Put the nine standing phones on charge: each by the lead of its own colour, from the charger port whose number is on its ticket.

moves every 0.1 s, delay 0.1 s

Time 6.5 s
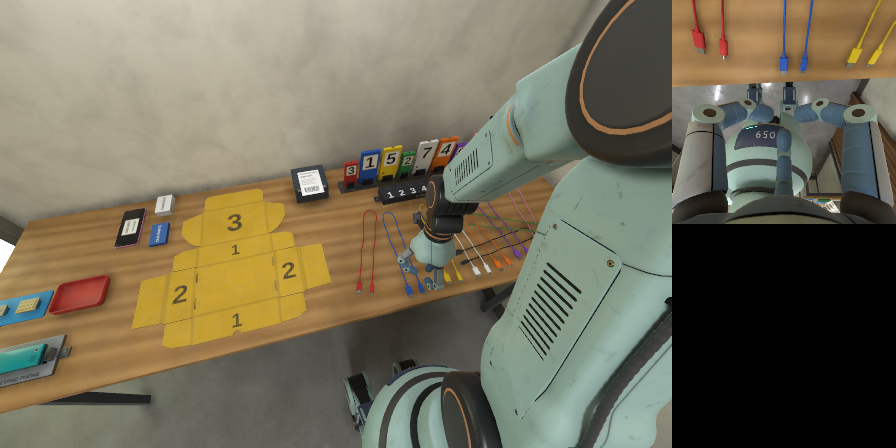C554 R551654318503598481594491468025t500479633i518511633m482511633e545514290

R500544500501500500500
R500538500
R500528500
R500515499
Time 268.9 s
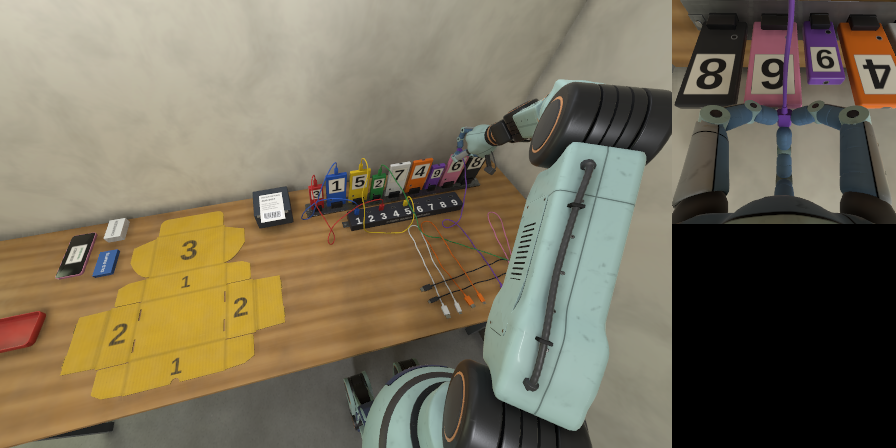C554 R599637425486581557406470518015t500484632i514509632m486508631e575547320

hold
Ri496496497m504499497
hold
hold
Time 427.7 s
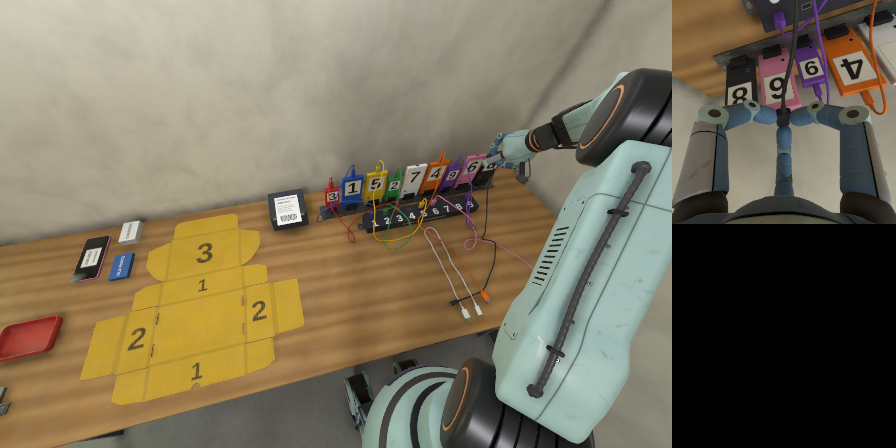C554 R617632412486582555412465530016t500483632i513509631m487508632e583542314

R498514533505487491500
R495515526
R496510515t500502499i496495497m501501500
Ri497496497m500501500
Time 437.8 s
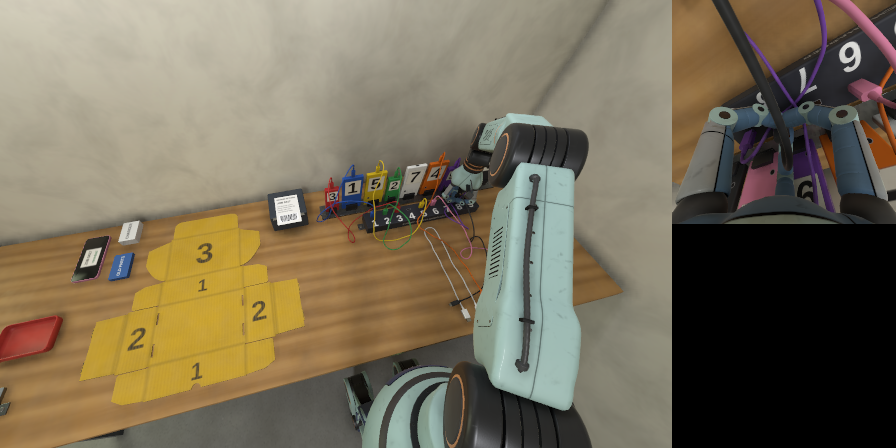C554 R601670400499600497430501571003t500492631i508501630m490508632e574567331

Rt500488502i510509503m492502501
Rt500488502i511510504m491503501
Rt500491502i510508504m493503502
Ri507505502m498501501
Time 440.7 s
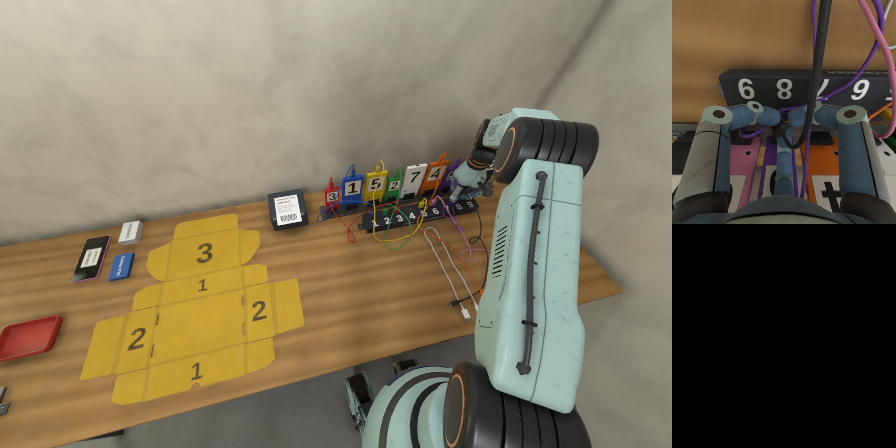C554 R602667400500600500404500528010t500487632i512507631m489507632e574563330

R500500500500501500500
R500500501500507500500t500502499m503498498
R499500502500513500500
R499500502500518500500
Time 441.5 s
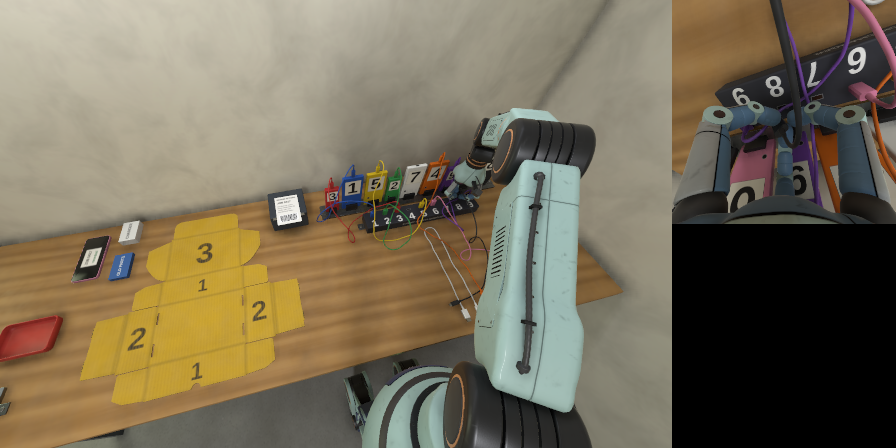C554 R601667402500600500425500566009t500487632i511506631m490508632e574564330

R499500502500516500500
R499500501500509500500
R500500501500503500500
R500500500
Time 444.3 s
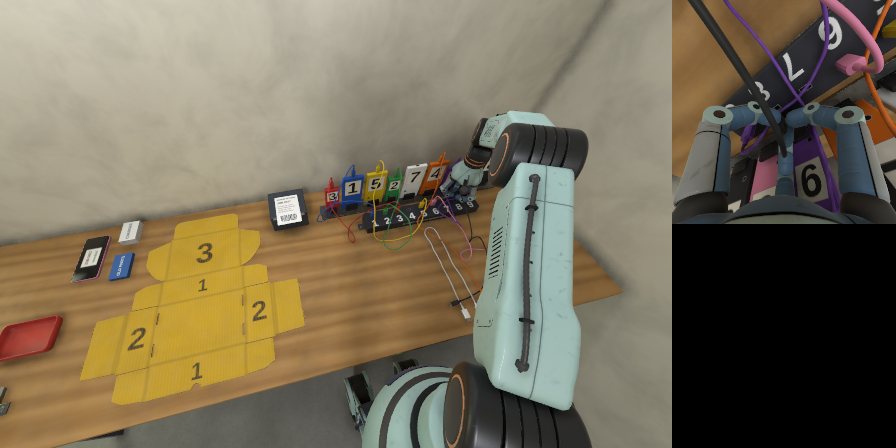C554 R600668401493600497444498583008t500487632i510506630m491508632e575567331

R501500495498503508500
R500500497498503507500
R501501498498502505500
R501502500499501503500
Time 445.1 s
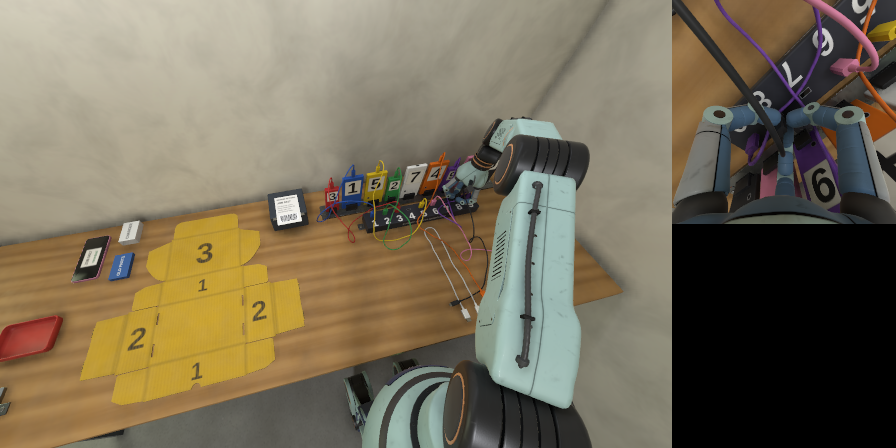C554 R600669401483599495447495585008t500487632i510506630m491508631e579572331

R500506499
Rt500503499i499499500m502496499
Ri499499499m502495498
Rt500504499i498499499m503495498
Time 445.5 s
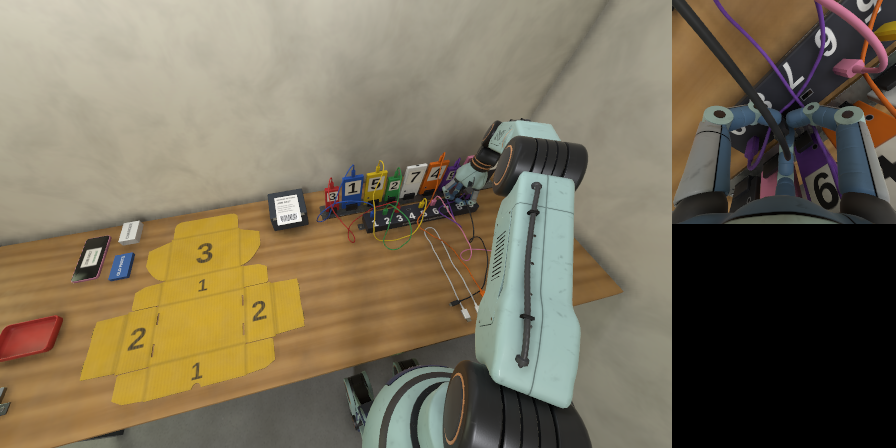C554 R600670401484599495447495585007t500488632i509506630m491509632e579573331

Rt500504498i498498498m504494496
Rt500506496i495497496m507492494
Rt500512492i488493490m514488487
Rt500518487i482489483m521484479
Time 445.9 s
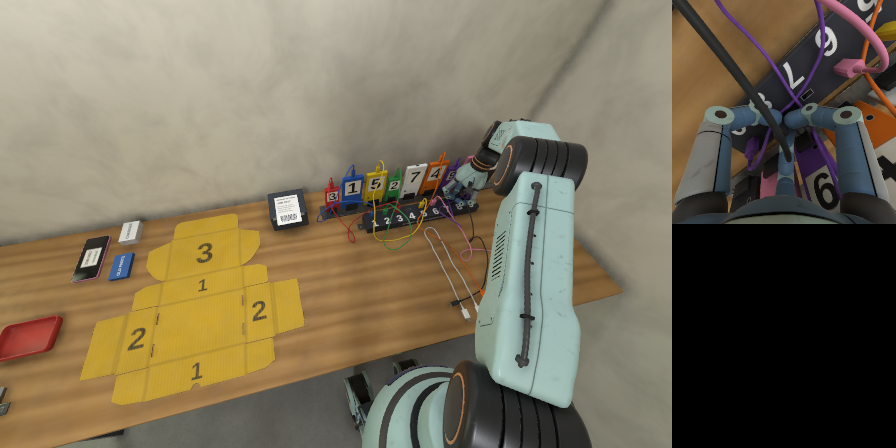C554 R600670400483599495447495585002t500490631i506504628m493508630e579573331

R499500500t500516489i485491487m519485482
Rt500512492i489493492m514488487
Rm514488487
hold
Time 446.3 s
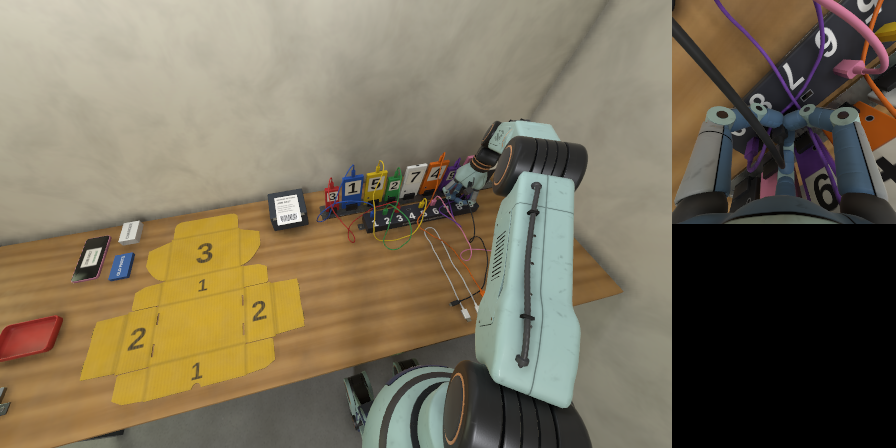C554 R600670400483599495447495585002t500490631i506504628m493508631e579573331

R500501500
R501502500
R501503500t500513491i487493490m516487485
R500505500t500515489i485491487m518486482
R500506500t500517488i483490485m519484480
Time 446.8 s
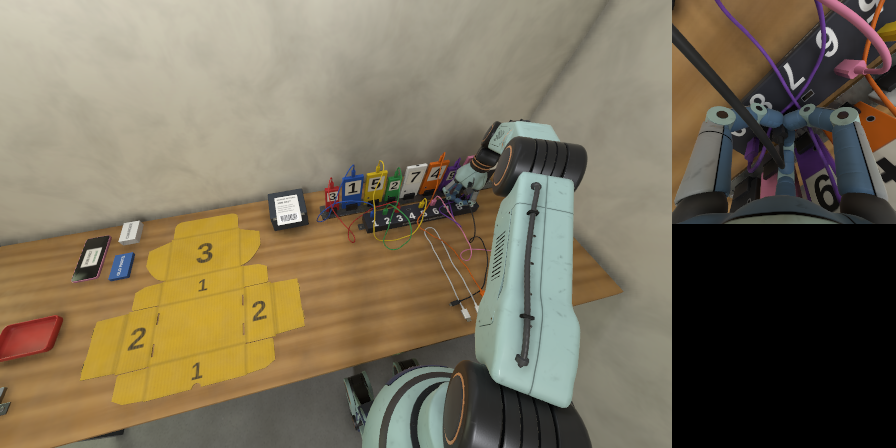C554 R600671401484599495447495585002t500490631i506504628m494508631e579573331

R500507500t500517487i482490483m520484478
hold
R501506501m520484479
hold
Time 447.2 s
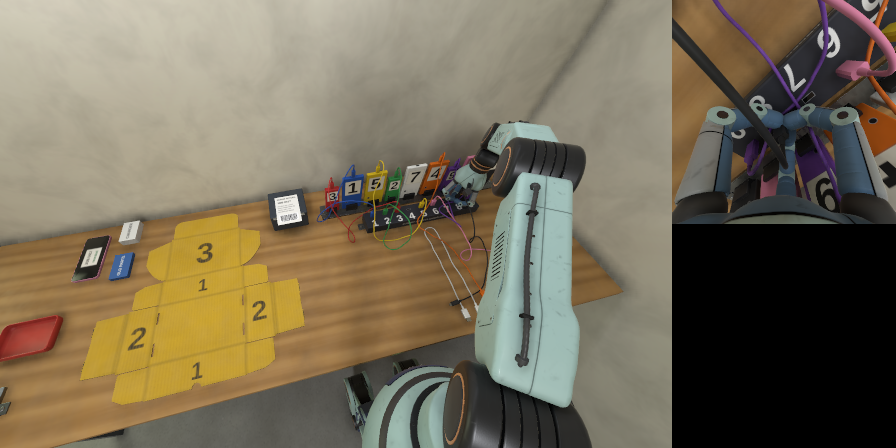C554 R600671401484599495447495585001t500491630i506504629m495509630e579574332

hold
R500502501
R500499500t500516489i482490484m518484481
R500499500t500510493i489494490m512488487
R500499500t500497499i502501499m498496497
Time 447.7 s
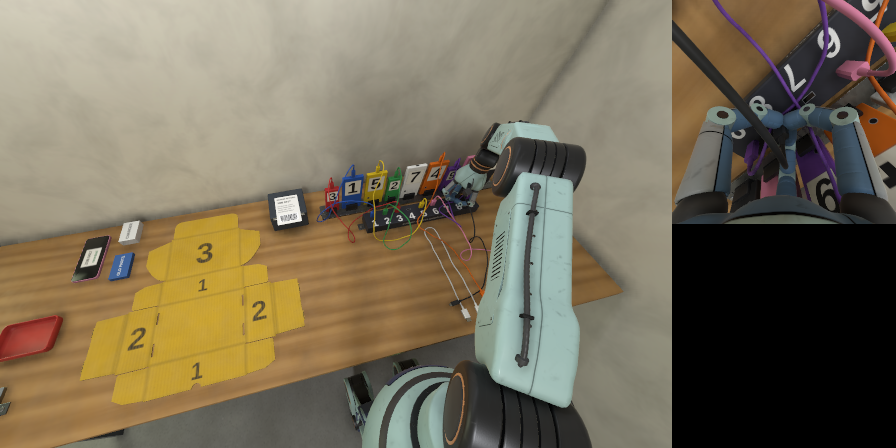C554 R600671400484599495447495585001t500491630i506503629m496509630e579573331

Rt500488502i512507503m487502502
Rt500487502i514509504m485503502
Rt500488503i514509505m485504503
Rt500491503i510506503m492502502
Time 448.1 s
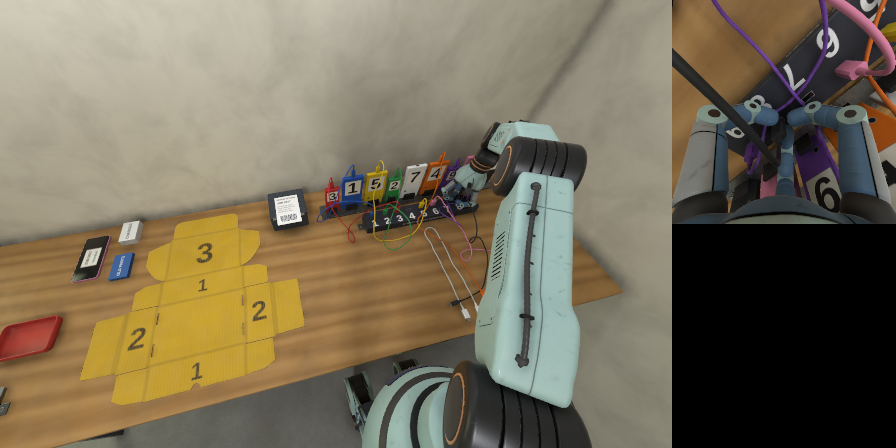C554 R600671400484599495447495585022t500480631i516509631m484510632e579573331

Rt500494502i507504502m498500501
Ri504502501
Ri501501501
R500501500t500504500i496497498m504498498
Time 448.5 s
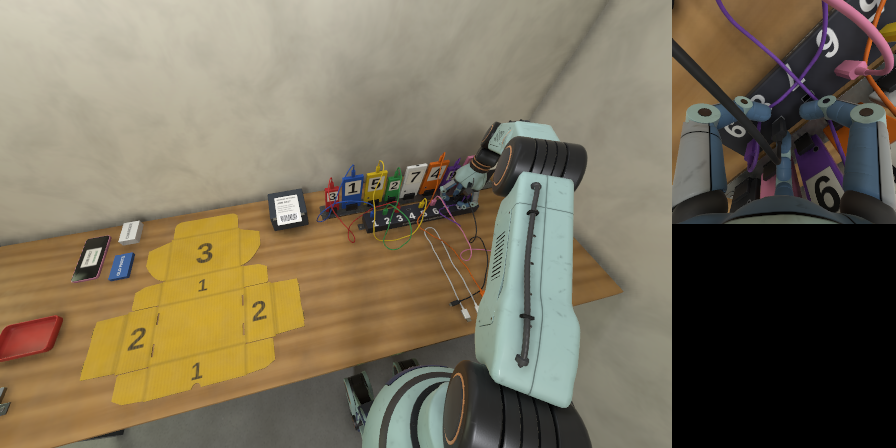C554 R600671400484599495447495585034t500475632i524514634m480511633e579573331

Rt500510497i488493493m510494494
Rt500516493i481489487m517491488
Rt500515492i482489487m517491487
Rt500508496i491495495m509494494
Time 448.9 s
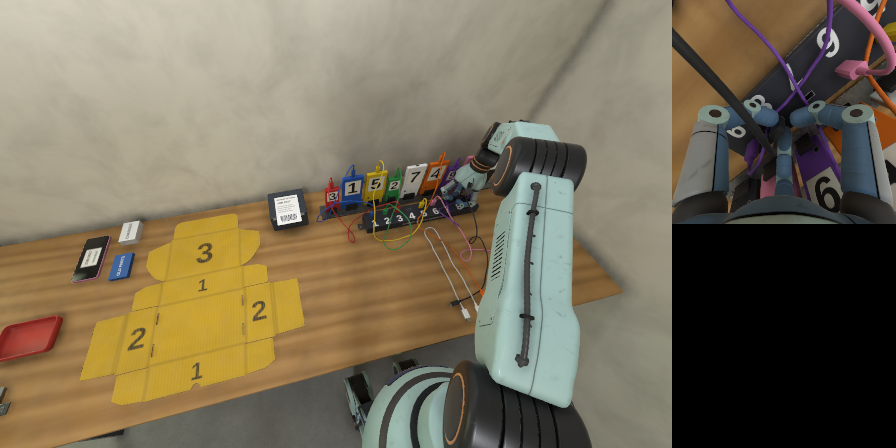C554 R600671400484599495447495585006t500486629i508504623m492508626e579573331

Rt500504500i501500504m502495500
Rt500501502i506503507m497498504
Rt500498503i509505508m493500505
Rt500499502i506504505m494499504
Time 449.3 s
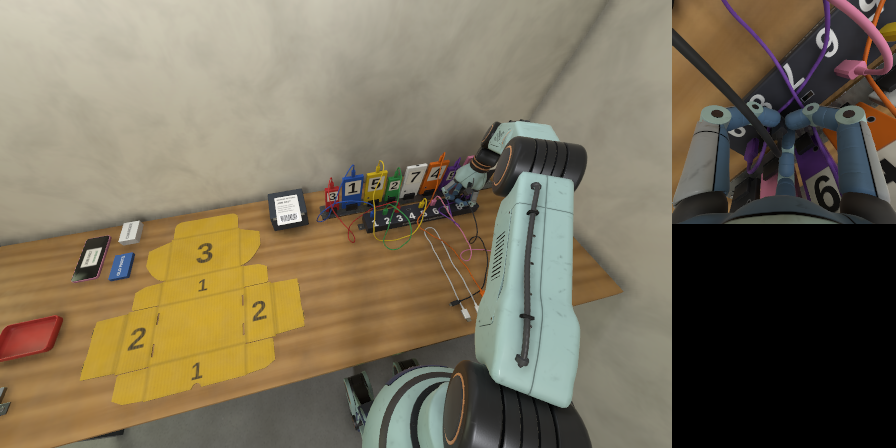C554 R600671400484599495447495585013t500486631i514508631m489508631e579573331

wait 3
R500500500
Rt500497501i502501500m498501500
Rt500492501i505503501m494504501
Rt500489501i507504501m492505501
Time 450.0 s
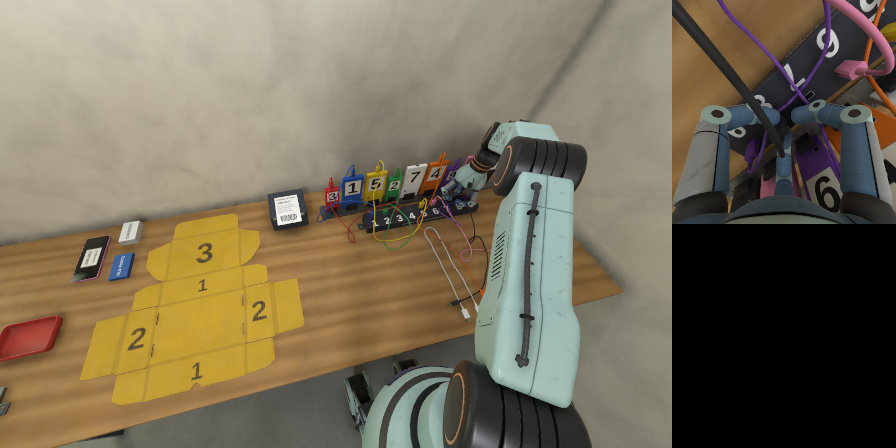C554 R600671400483599495447495585017t500485632i516509632m486508632e579573331

Rt500490501m493504501
Rt500492501i504502500
Rt500494501m498501500
Rt500495501
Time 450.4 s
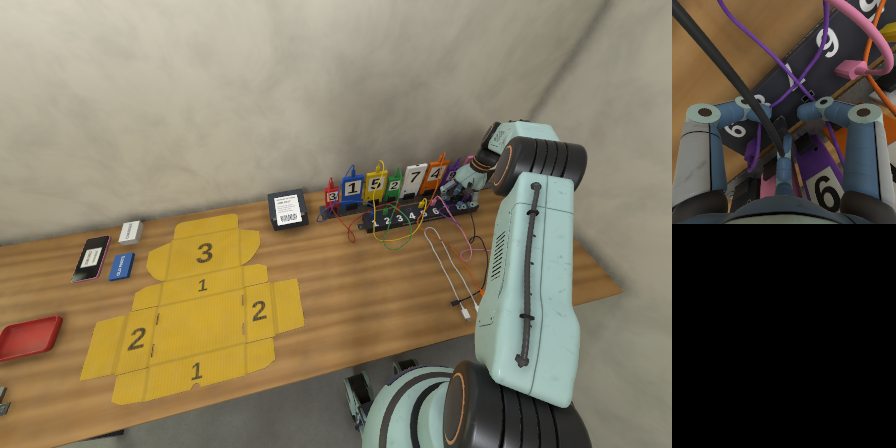C554 R600671400484599495447495585035t500474632i522513633m478513633e579573331

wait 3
Rt500499501
hold
R500500500500499500500t500504501i496497500m505497500
R501498500502491498500t500505501
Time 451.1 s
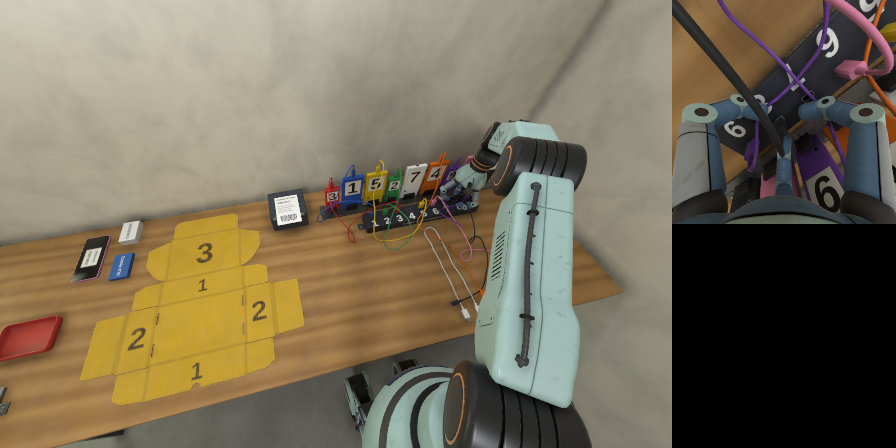C554 R600671400484599495447495585036t500472632i522513633m478513633e579573331

R502495500503482496500t500505500i496498500
R502493499504477495500t500504500i497498500
R502493499504475495500t500504500
R503495500504473495500i498499500
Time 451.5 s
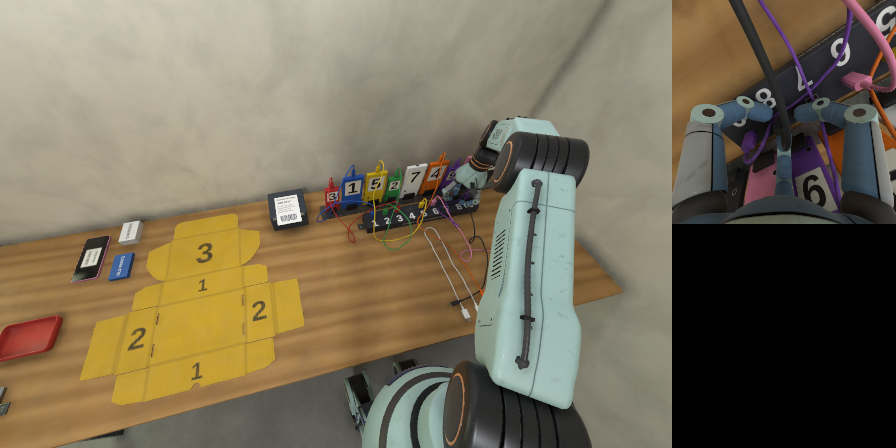C554 R601669400490599496426495567025t500478633i518510633m483510633e577568330

R503497500504474495500t500506496i490494494m511493493
R501498500503476495500t500500499i499500499m501499499
R501497500502479496500t500500501i501501501m499501501
R501498500501488497500m495503503
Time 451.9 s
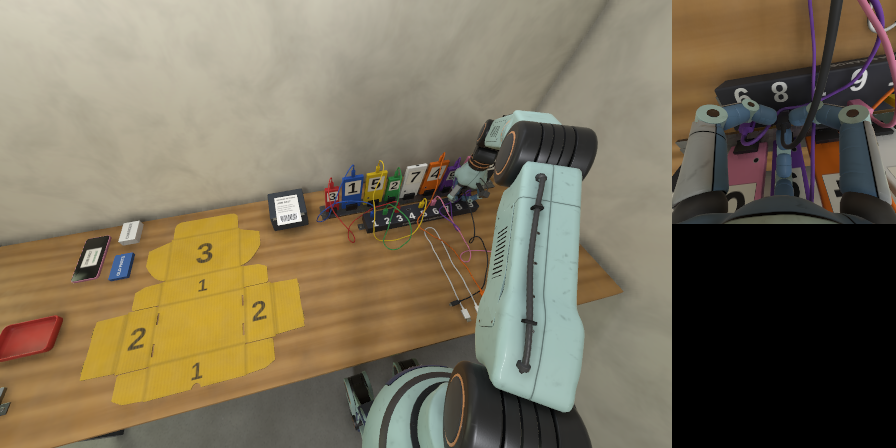C554 R602667400499600499406499534015t500482631i513507630m488507630e575564330

R501500499501496499500
hold
R500500500
Rt500506500i496498500m504498500
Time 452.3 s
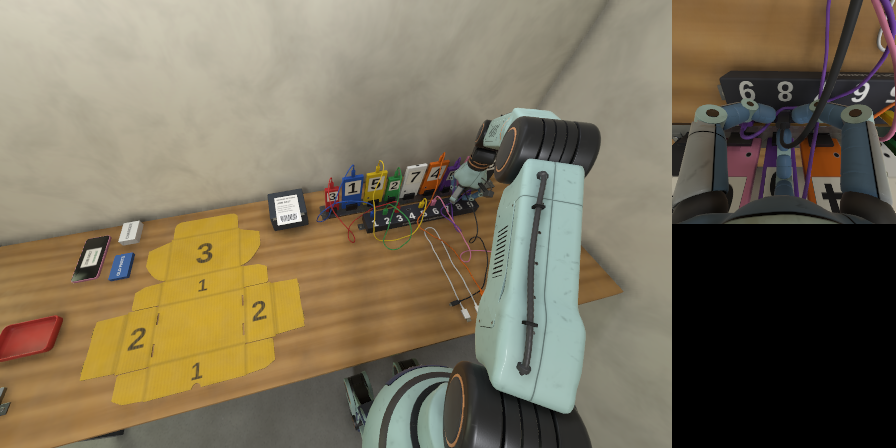C554 R602667400500600500404500527021t500481633i516509632m484509632e574563329

hold
R500501501i496497500
Rt500505500i496497500m504497500
R500501500i496497500m504497500
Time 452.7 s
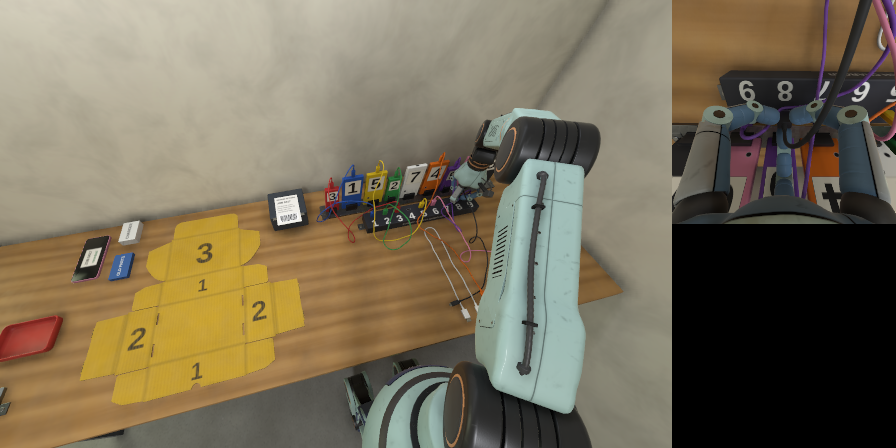C554 R602667400500600500404500528011t500487633i512507633m488507633e574563330

R500502500t500500499i500501500m504497500
Rt500505497i493496496m506496496
R500503500t500513490i483490486m516491486
Rt500520484i475486475m524487475
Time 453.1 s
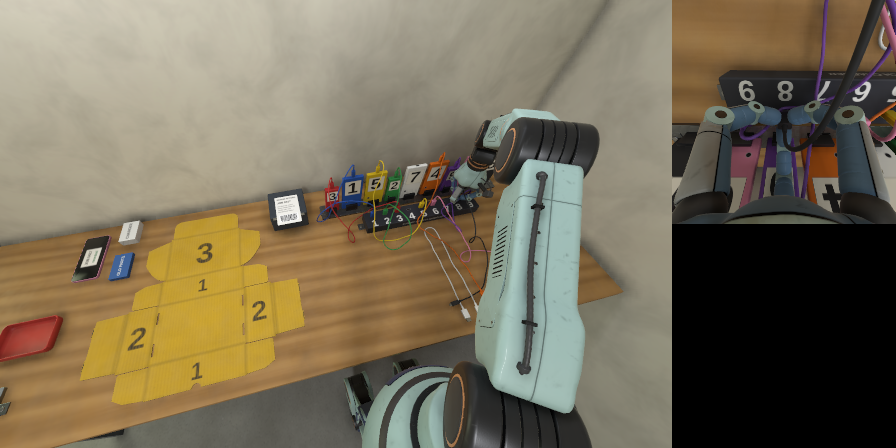C554 R602667400500600500404500528008t500488633i511506633m489506633e574564330

R500503501t500521483i473485473m526486473
hold
R499504501
R499506501
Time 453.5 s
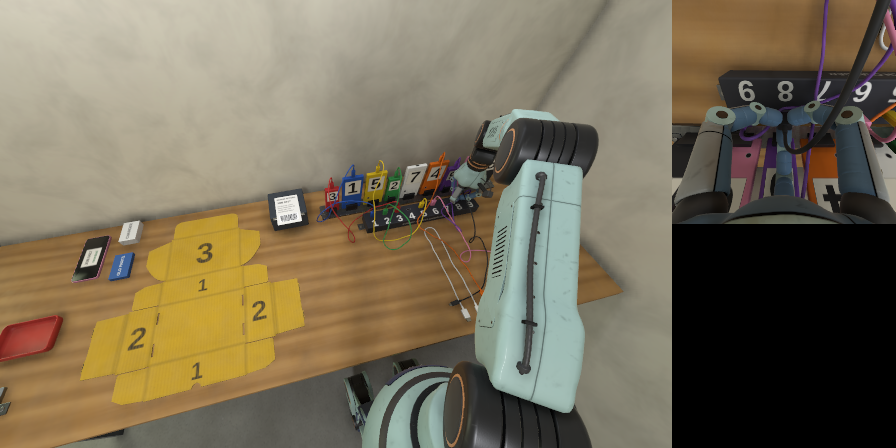C554 R602668400500600500404500528008t500489632i511507633m489506632e574564330

R499510501
R499513501
R500516501
R499516500
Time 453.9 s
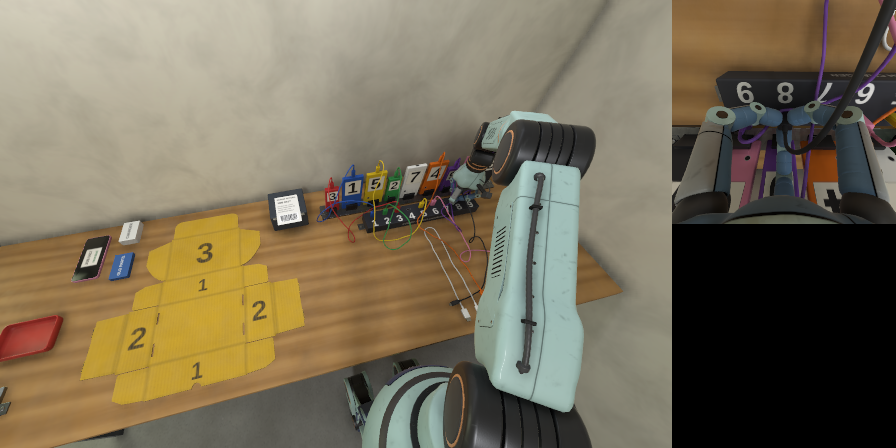C554 R603669401500600501404500528008t500489632i511507633m489507632e575565331

R499513500
R499510499i473485473m525485475
R499509499t500514489i479488481m519488483
Rt500501497i493496493m505496495
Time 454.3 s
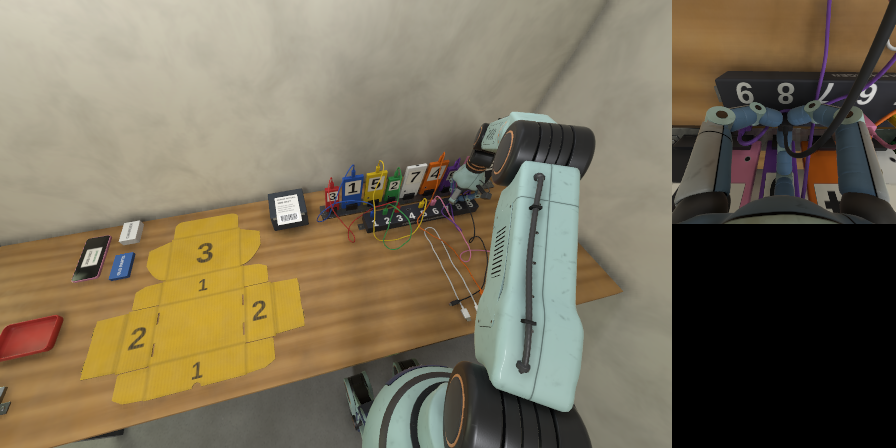C554 R603669401500600501404500528008t500489632i512507633m489507632e575565330

R499508499t500492500i504503499m495503500
R500507499t500491501i506504500m493504501
R501503500t500490503i508505502m492505503
R500498500t500492503i508504502m495503502
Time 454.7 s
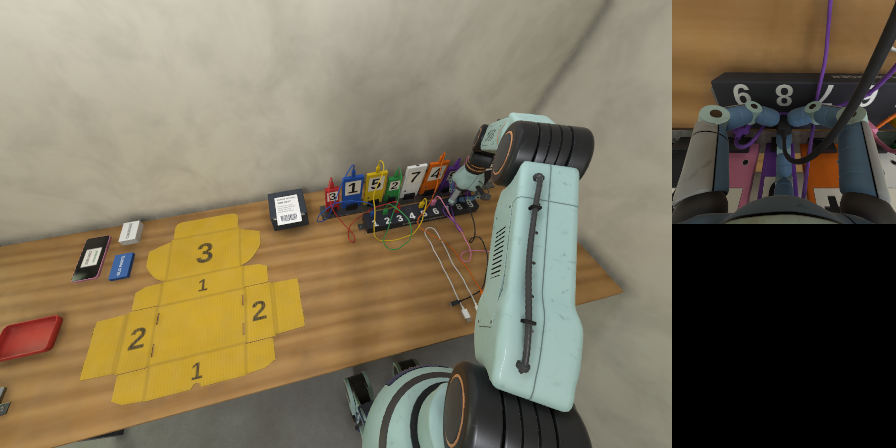C554 R602671400500600500404500528018t500483631i514508631m485509631e575566330

Ri506503502m498501501
Rm501500500
hold
Rt500501500i500500499m501499499
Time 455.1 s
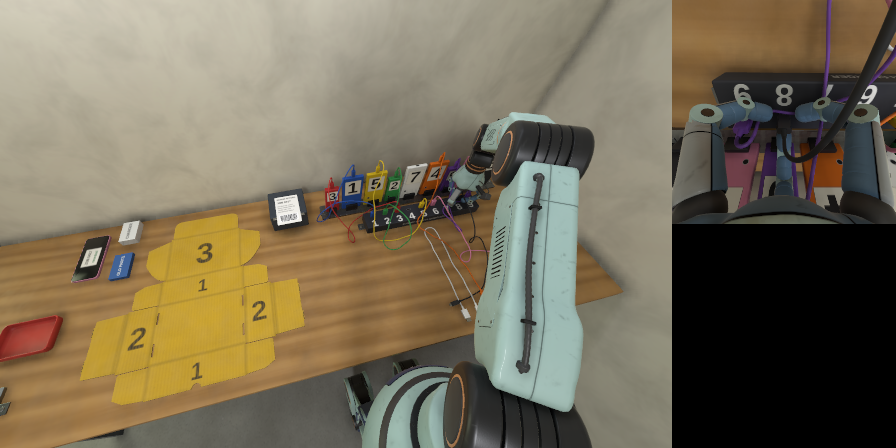C554 R602670400500600500404500528028t500477633i520512633m483510633e575565330

R501498499t500507497i494496496m506496496
R501488498t500511495i488493493m511493493
R501476497t500513493i484491490m515492490
R500468491t500497502i502502503m496503503
R499467482499501500500m491505506
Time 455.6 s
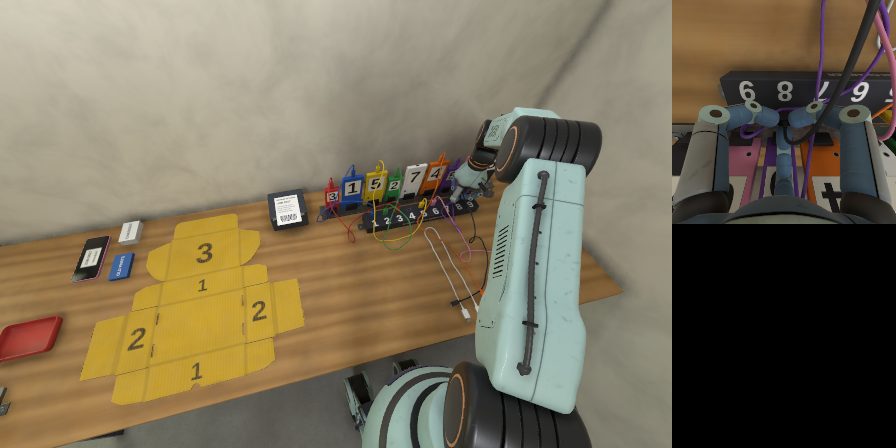C554 R602662398500600500404500528005t500488628i508505627m490506629e574558327

R498471471499502500500i511506507m489506505
R498484477i505503503m494503503
R499495492i502501501m499501500
Rm501499499
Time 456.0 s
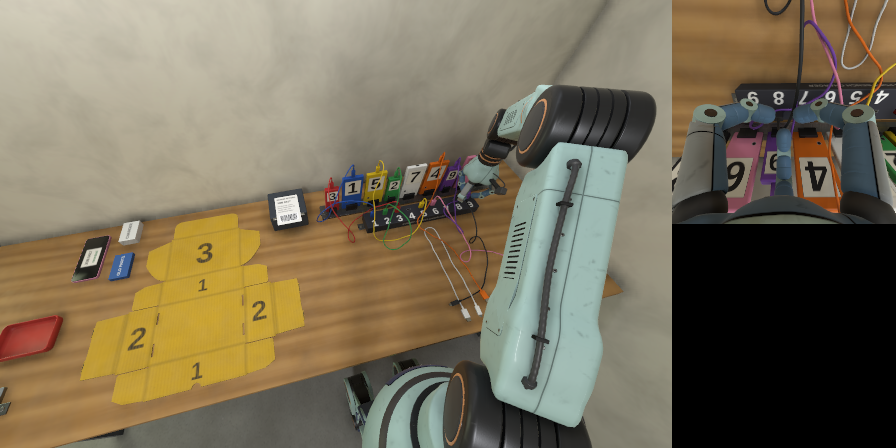C554 R602654390500600500404500529025t500480632i518511633m481511634e572548322

R500501501500500500500m502499499
R500500499
Rt500499500m500501500
R500495492m499500500
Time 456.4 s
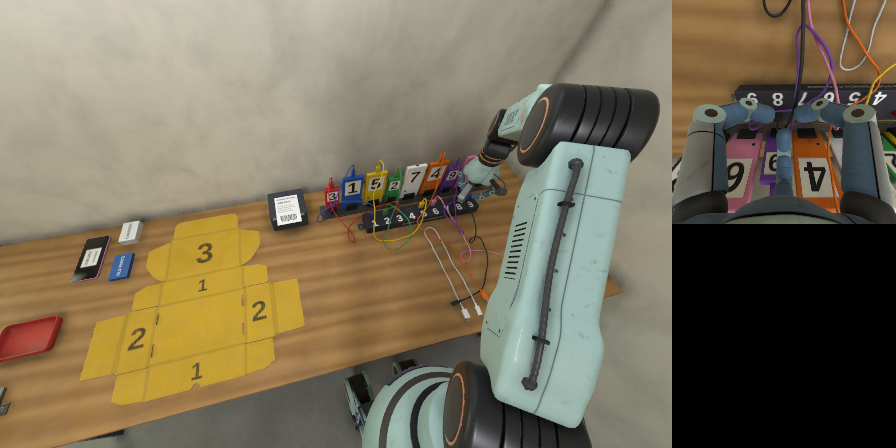C554 R602654390500600500404500529024t500480632i518511633m482510633e572547322

R500487481500501500500
R499482470499511500500
R497484464498526499500
R495489464497537499500
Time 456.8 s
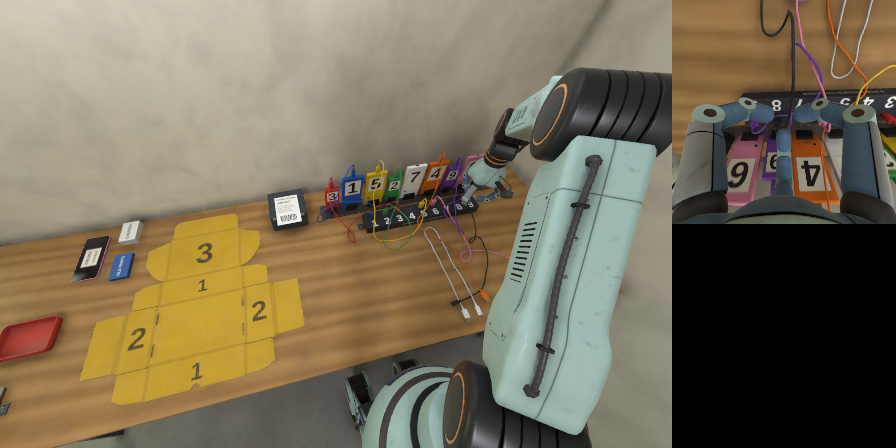C554 R601648380500600499409501541026t500479633i518511633m481510633e570537314

R494493468496542499500
R494494470496543498500
R494495470497543497500
R494495471497543497500
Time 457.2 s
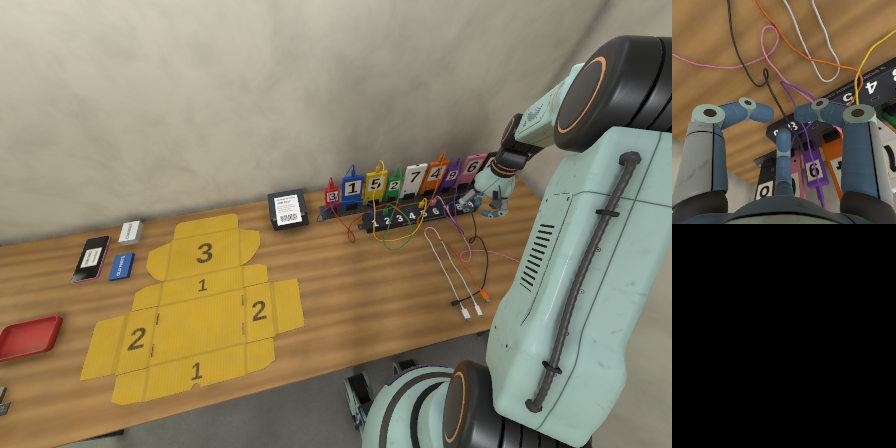C554 R599645366501600495449505586026t500479633i518511633m481510633e567529307

R494495470497544496500
R494495470497543496500
R494495471498543496500
R494495471498543495500
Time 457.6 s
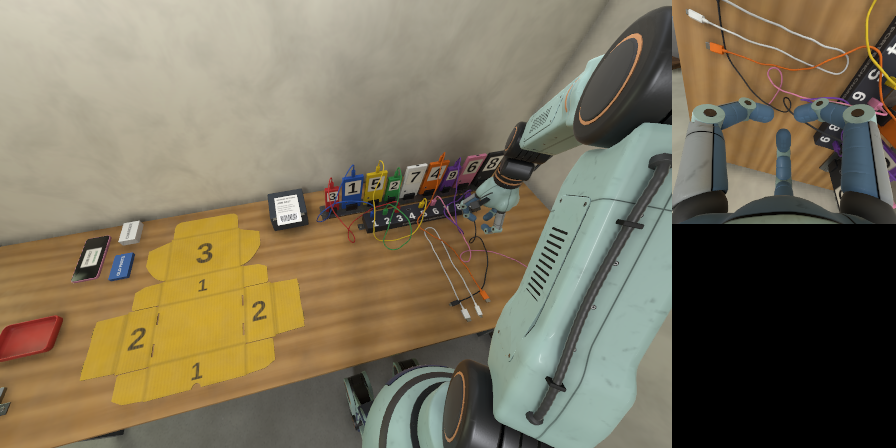C554 R596643353502600491512509599026t500479633i518511633m481510633e565523301

R494495470498543494500
R494495470498543494500
R494495471499543494500
R494495470499544494500
